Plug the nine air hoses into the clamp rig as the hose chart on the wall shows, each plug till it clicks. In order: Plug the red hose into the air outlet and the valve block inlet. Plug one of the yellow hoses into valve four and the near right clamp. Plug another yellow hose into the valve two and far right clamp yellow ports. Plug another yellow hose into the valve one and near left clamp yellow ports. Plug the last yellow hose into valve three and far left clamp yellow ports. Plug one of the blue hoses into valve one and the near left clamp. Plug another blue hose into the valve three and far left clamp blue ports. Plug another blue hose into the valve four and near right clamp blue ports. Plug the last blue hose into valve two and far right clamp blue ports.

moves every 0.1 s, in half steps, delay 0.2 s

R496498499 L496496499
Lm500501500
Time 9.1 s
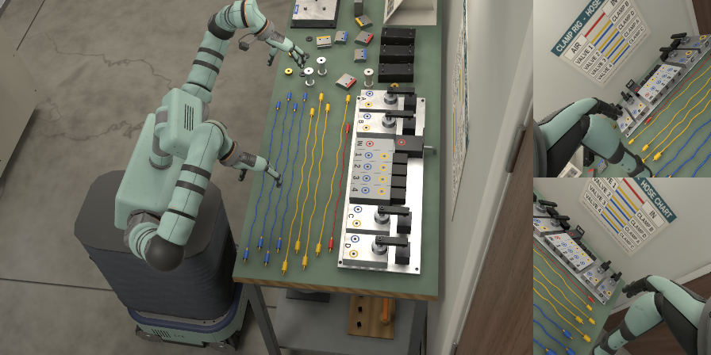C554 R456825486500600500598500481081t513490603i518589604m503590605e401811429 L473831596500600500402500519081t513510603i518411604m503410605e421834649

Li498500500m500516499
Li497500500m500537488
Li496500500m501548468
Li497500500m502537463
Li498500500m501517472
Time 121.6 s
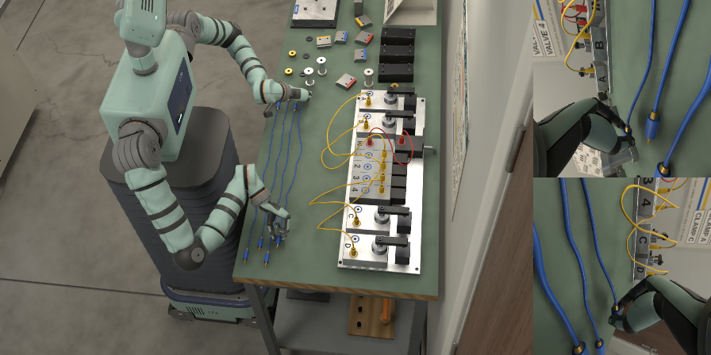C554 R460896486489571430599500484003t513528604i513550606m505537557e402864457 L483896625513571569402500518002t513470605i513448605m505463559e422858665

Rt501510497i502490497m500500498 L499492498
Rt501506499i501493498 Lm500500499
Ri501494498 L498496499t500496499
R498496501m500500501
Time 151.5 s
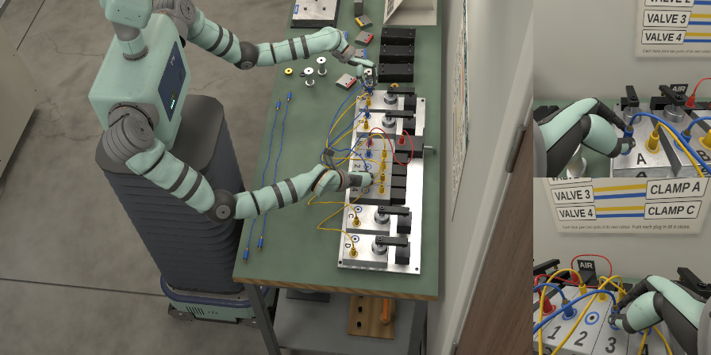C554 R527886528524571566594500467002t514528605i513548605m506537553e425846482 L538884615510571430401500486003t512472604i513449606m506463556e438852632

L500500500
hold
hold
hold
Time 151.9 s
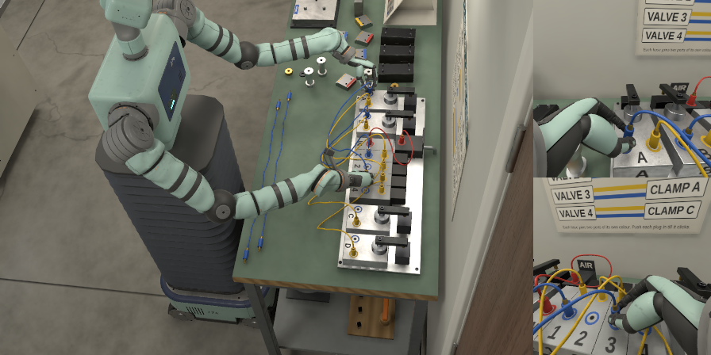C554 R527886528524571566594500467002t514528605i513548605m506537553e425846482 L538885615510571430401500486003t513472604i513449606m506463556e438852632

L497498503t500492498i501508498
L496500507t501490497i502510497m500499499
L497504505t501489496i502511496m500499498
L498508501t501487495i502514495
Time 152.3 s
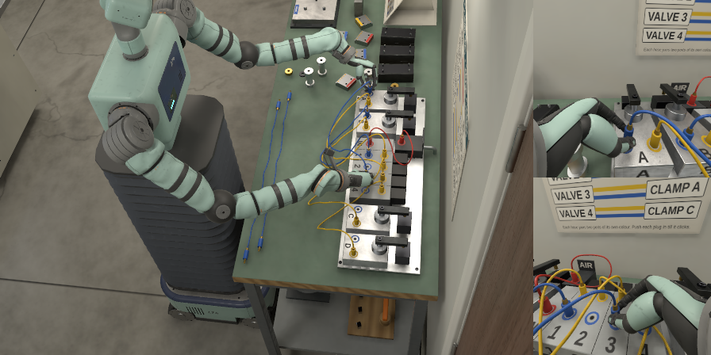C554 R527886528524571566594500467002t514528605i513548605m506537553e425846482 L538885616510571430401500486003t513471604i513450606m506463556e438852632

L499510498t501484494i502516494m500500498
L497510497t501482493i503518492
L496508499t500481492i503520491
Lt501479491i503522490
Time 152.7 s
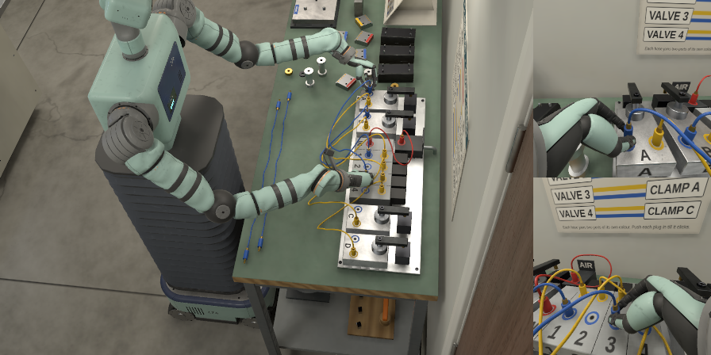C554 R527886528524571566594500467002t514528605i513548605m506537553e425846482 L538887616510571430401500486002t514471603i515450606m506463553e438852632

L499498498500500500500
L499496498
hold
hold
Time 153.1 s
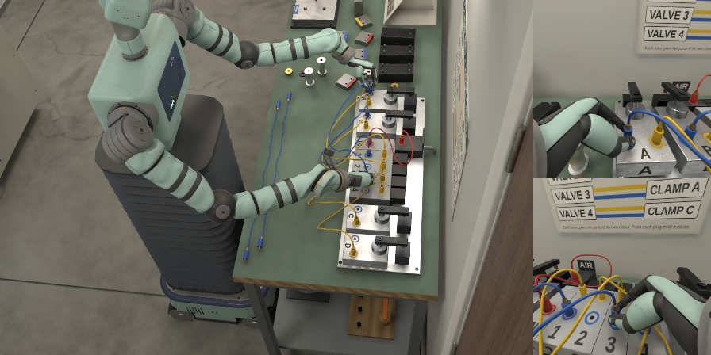C554 R527886528524571566594500467002t513528605i513548605m506537553e426846482 L538887616510571430401500485002t513471604i513450605m506463553e438852632

R496498501498500501500 L499498498504500501500t502483493i503517493
R498498501491500502500t501518493i503483493m500500502 L499498498510500503500t500494498i501506498
R499498502484500504500t500505498i501497498m499499506 L499496498516500502500t500501500i500499500
R499496502479500509500t499496500i499506500m499499505 L499494498522500504500t500501500i500499500
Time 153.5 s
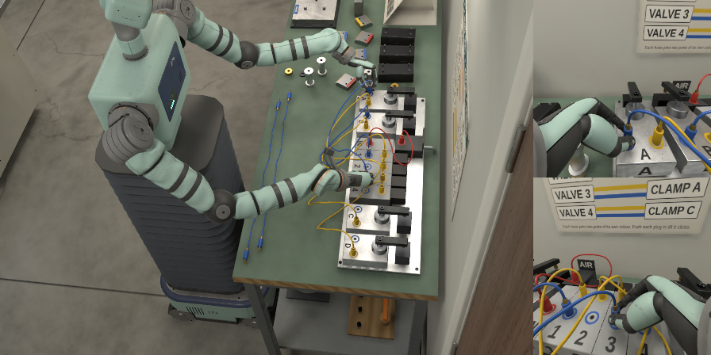C554 R527886528523573564594500467002t513528605i513548605m506537553e426846482 L538887616510573432401500485002t513471604i513450605m506463553e438852632

R499492504475500510500t499494500i499507500m499500507 L499492496528500505500t500502500i500499500
R501488504471500509500t499494500i499507500 L500486494532500504500t500502500i500498500
R499480504468500510500i500504500m500500503e526480513 L500478494532500504500t500503500i500497500
R499474502470500511500t500499500i500501500 L500470494532500504500t500503500
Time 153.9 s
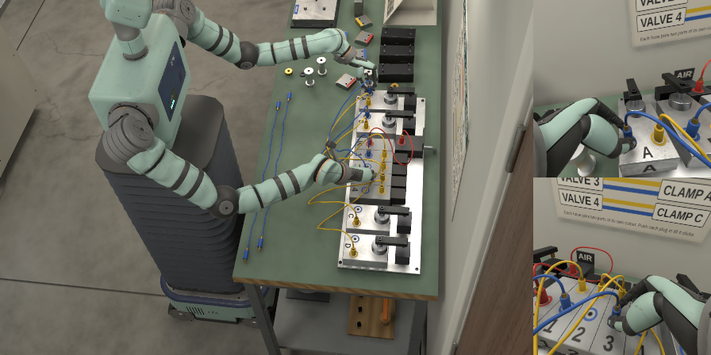C554 R527885528518585550594500467010t513523604i513555605m505537561e429844485 L538886616508585448401500485006t513474604i513448606m506463553e438852632

R499474502473500509500 L499470496530500506500t500502500
R497478503477500508500t500501500 L499476496524500504500i500499500m500501503
R498486501486500505500 L499486498514500502500m500500505
Lm499500506
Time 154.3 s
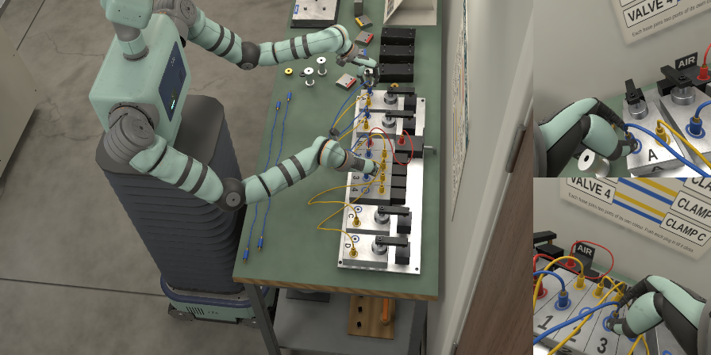C554 R527881528511594531594500467011t512522604i513556605m505537562e433840488 L538881615505594468401500485010t513476604i513445606m506463554e440851630

R498496499498500499500 Lt500501501m499500503
L497496497m500500502
Lm500500502
hold
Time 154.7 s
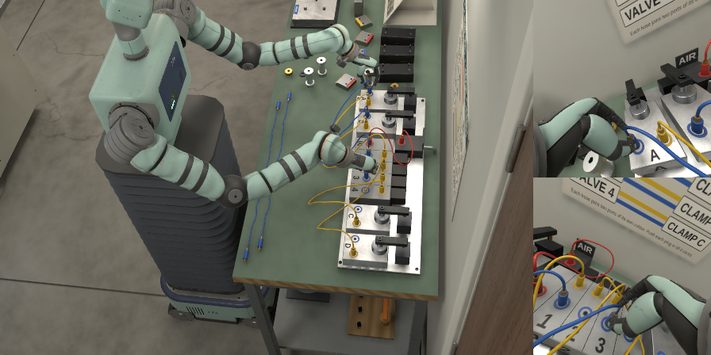C554 R527881528511595529594500467011t513523604i513556605m505537562e434840489 L538881615505595470401500485011t513477605i513445606m505463559e440851630

Lm500500502
Lm500500502
L497498497
hold
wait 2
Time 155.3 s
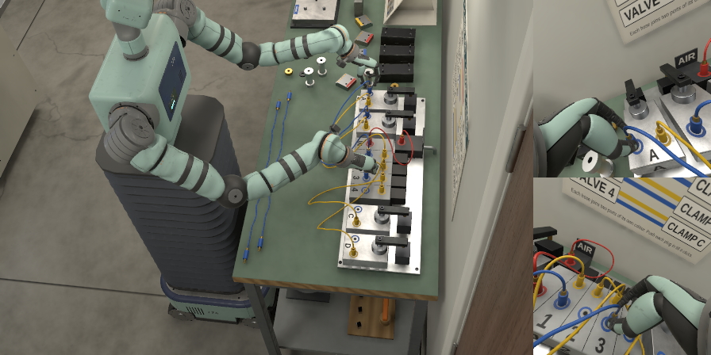C554 R527881528511595529594500467011t513523604i513556605m505537562e434840489 L538881615505595469401500485011t513477605i513445606m505463562e440851630

Rt500505500i500495500 L498494501t500494500i500506500
R497498497
Ri500495500 Li500506500
Rt500504500i500495500 Lt500496500
R498498499t500504500i501495500 Lt500495498i501506498
R498500499t500501500i500499500 L496500499t499498500i500502500
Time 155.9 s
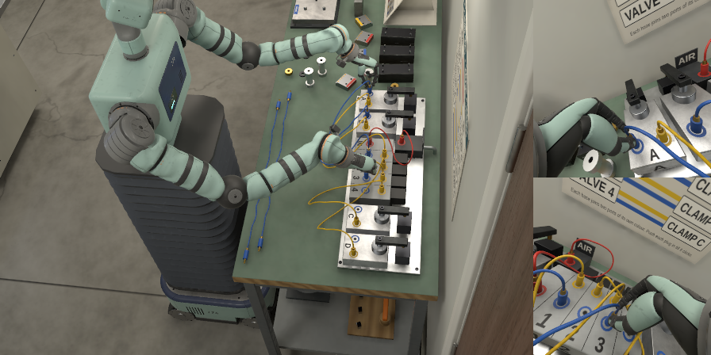C554 R527881528511595529594500467004t513527604i513551605m505536562e434840489 L538881615505595469401500485002t513472605i513450606m505463562e440851630

R499504498t501505499i501495499 L498504499t500497499i501503499
R499508498t501509497i502491497m500500498 L498508499t500494498i501507498m500500499
R501512498t501511496i502489496m500500497 L498512499t501489496i502511496m500500497
R501518498 L500516500
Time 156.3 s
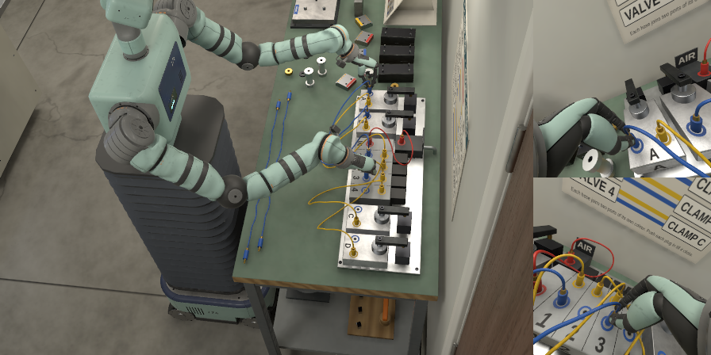C554 R528882528511595529594500467000t513530604i514547605m505536562e434840489 L538881616505595469401500485000t513470604i514453605m505463562e440851630

R501522498t499505499i500494498m500500497 L500522500t500493498i501507498m500500497
R501526498i500495498 L502526501t500492498i501509497m500500497
R502528499m500500497 L502528501t500494499i501506498
R504524499 L504524499
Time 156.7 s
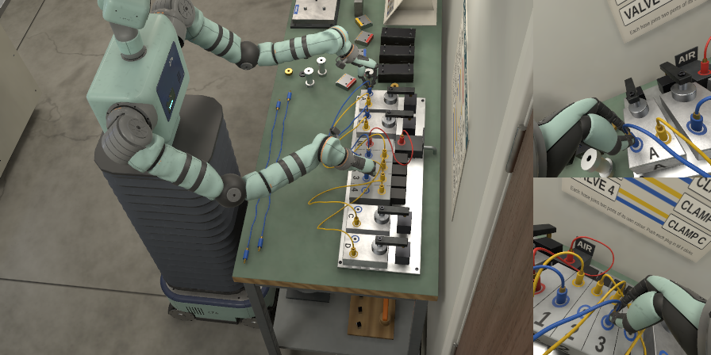C554 R527883528512595529594499467000t514530604i514546605m505537558e434840490 L538882616506595469401501485000t514469604i514453605m505463559e440851630

L500522500
R500522500
R500514500 L501514498
R500506500 L501506498
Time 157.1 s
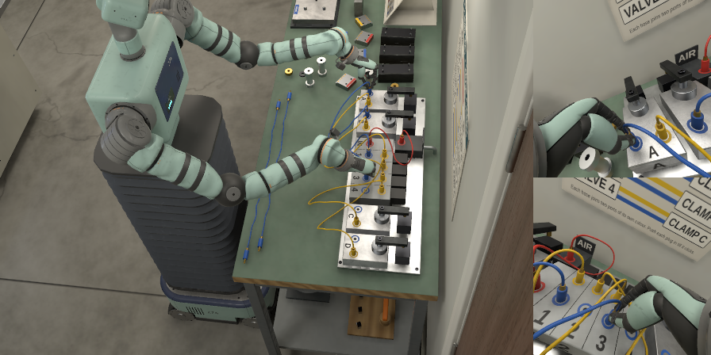C554 R527884528512595530594499467000t514530604i514547605m505537556e434840490 L538883616506595469401501485000t514469604i514453605m505463557e440851630

L501506498
R500506500
hold
hold
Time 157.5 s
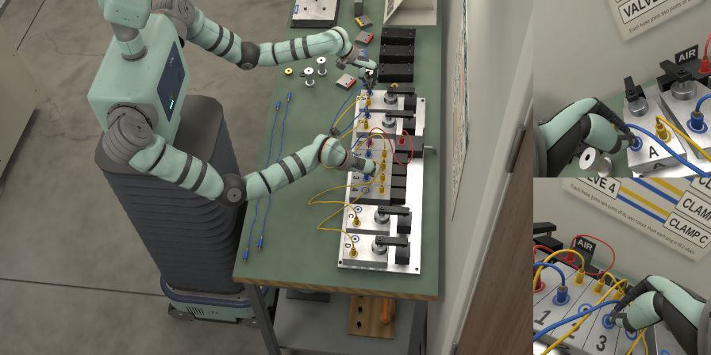C554 R528884528511595529594499467000t514530604i514547605m505537556e434840490 L538883616505595469401500485000t514470605i514453605m505463557e440851630

R500498500t500506498 L501498498
R500490500t500505499i500496499 L501492498t500495498i500504498
R500488500t500502500i500499500 L498492499t500498499i500502499
R499484498t501500500i500501500 L498486499500502500500t501500500i500499500
R494464492496500501500t501500500i500502500 L497462505504502499500t501500500i500498501e507494496
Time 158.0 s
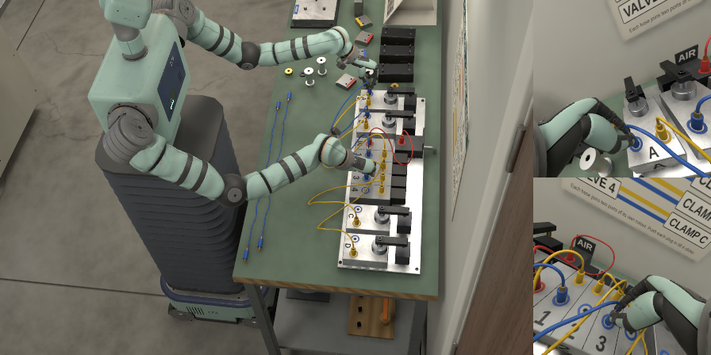C554 R528883528510595529594500467000t513529605i514546605m505537556e434840490 L538883616504595469401500485000t513471605i514454605m505463557e440851630

R489440487491498502500t501499499i500503500e509482480 L491438510511502499500t501501500i500497500
R475428479484498504500t500495499i499507500m500500502e508484471 L479428511518504501500t500504500i500494500m500500501
R456430472476496506500t499494500i499507501m500500504e501494473 L464428511525506500500t499506500i499493500m500501503
R440448468469496508500i499506500m500500504 L450448510531508500500
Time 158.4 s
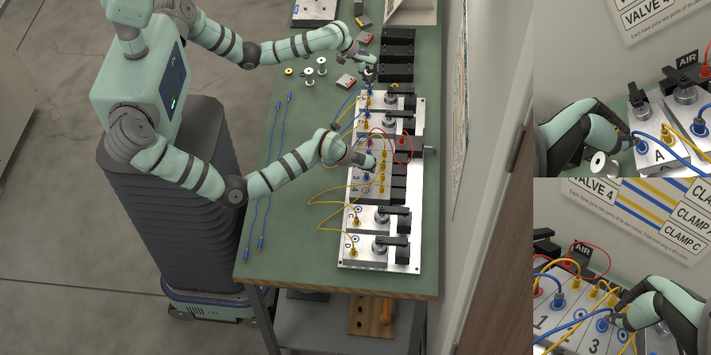C554 R527874526509597524595499468001t514529605i514548605m505537556e435838485 L537874618504597475401501487001t514471605i514452605m505463557e441850630

R430470469464496509500m500500504 L441470505535510501500i499496501m500501503
R423484470464494511500i500502500m500500502 L434484501537510501500i499498500m500500502
R421492469464494511500m500500502 L432492501537510501500m500500502
R418500466464496511500 L430500500537510501500
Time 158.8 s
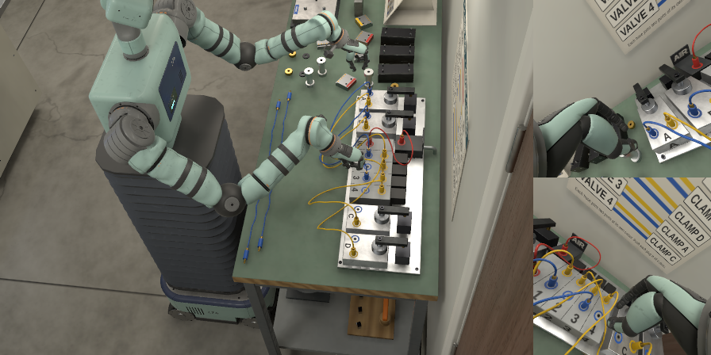C554 R513865519504600502596497471010t513523605i513554605m505536561e430842481 L526865620504600498400504493009t513477605i513445606m505464560e435854632

R414506465464496511500e461530490 L425504501536508503500m500499501
R411510462464496511500 L421510502536508503500
R407514461464496509500 L419514502535510501500
R405520459466496510500 L418520504533510500500
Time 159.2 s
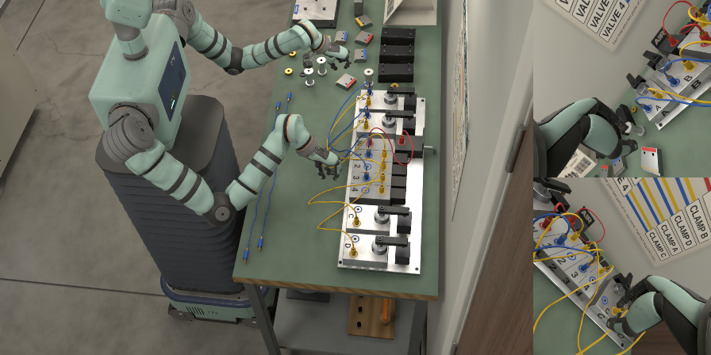C554 R495865511497597476597497476010t513523605i513556605m505536562e421849478 L511865622505597525400505501010t513477605i513444605m506464562e423859634

R405526459470496511500e433532478 L419526508531508502500e432512532
R408532457473498509500e431526470 L419532510528506503500e431506536
R408536455473498507500e428520467 L421536510526506503500
R410540456475498508500e425512462 L423538509524506502500
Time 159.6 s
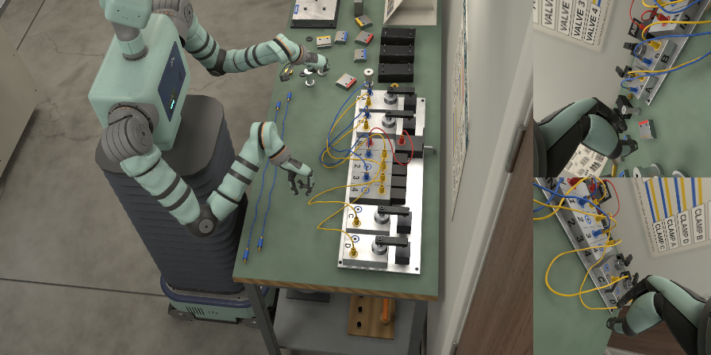C554 R475870501493589454598497480010t513523605i513556605m505536562e406856473 L494870624508588547400504509011t513477605i513444605m506463562e408862641

R414542459477498508500e428504458 L427540510522504502500
R421544463480498507500 L433542509518504501500
R432546468482498506500 L442544508516504500500
R448548476486498505500 L457548507515504500500
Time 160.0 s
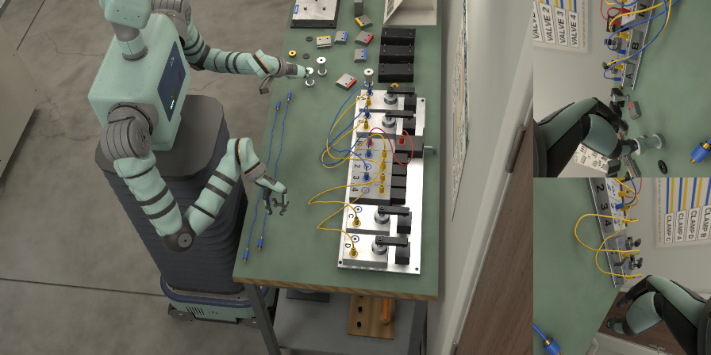C554 R456878492490579439598498482010t513523605i513556605m505536562e391856464 L478878627510578561401502513011t513477605i513444605m506463562e393860649

R465550483489500503500 L472550505512504501500
R482552489493500504500e497494489 L485552502508502502500
R495550497495500503500e510496494 L496548501504500501500
R500528500 L500528500
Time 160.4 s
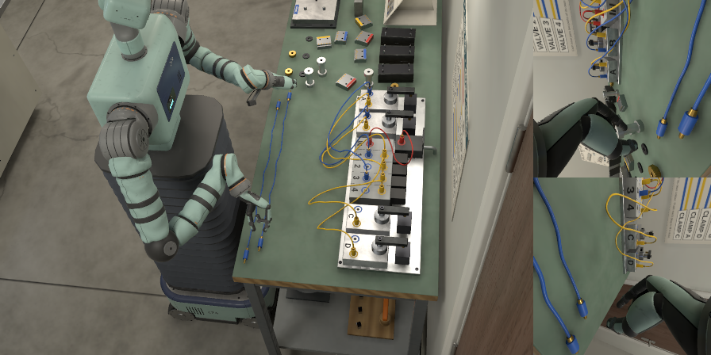C554 R446889487489572431599499484010t513523605i513556605m505536562e386855459 L469889628512572569401500516011t513477605i513444605m506463562e387858652

L500508500
hold
R498498499
hold
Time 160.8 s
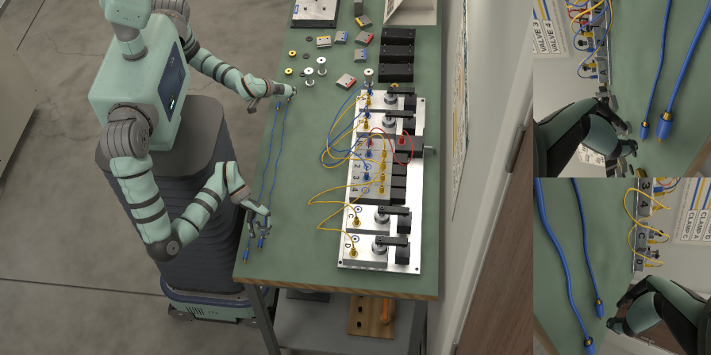C554 R446895487489570430599500484010t513523605i513556605m505536562e387855459 L469895628511571570401500516011t513477605i513444605m506463562e387858652

hold
R502498501
L502498501
hold
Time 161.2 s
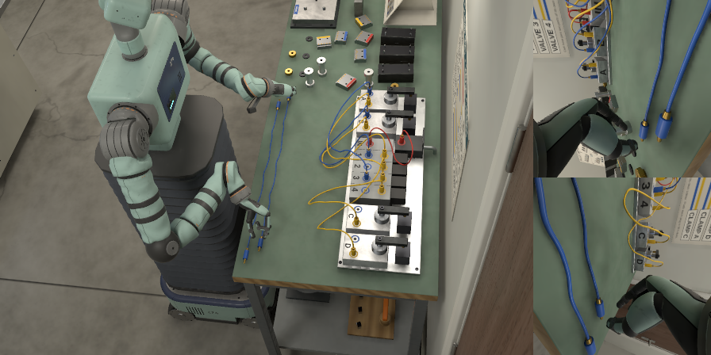C554 R446895486489571430599500484010t513523605i513556605m505536562e387855459 L469895628511571570401500516011t513477605i513444605m506463562e387858652

hold
hold
R500510500 L498508499500502500500
R500520500502498501500 L498520499502504501500
